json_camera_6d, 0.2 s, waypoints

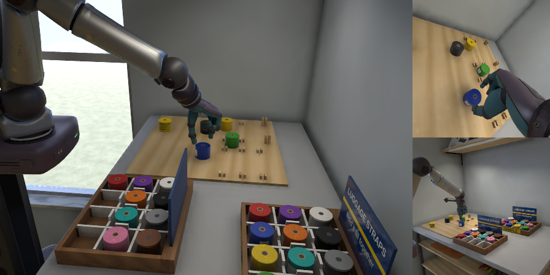R -10 -1 933, -2 91 41, 76 -25 60, 30, tips 15 16 124, 15 78 126, 7 44 74, -10 41 66, -21 39 59. Base. Camera 455, 2 -91 -41
{"arm": {"position": [-0.010, -0.001, 0.933], "rotation": [-0.645, -0.327, 0.691, 0.764, -0.249, 0.596], "gripper": 0.030, "thumb": [0.015, 0.016, 0.124], "index": [0.015, 0.078, 0.126], "middle": [0.007, 0.044, 0.074], "ring": [-0.010, 0.041, 0.066], "little": [-0.021, 0.039, 0.059]}, "base": [0.000, 0.000, 0.000]}

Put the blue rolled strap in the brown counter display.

{"arm": {"position": [-0.009, 0.008, 0.937], "rotation": [-0.645, -0.327, 0.691, 0.764, -0.250, 0.595], "gripper": 0.040, "thumb": [0.015, 0.009, 0.124], "index": [0.015, 0.085, 0.126], "middle": [0.007, 0.044, 0.073], "ring": [-0.010, 0.041, 0.066], "little": [-0.022, 0.039, 0.058]}, "base": [0.000, 0.000, 0.000]}
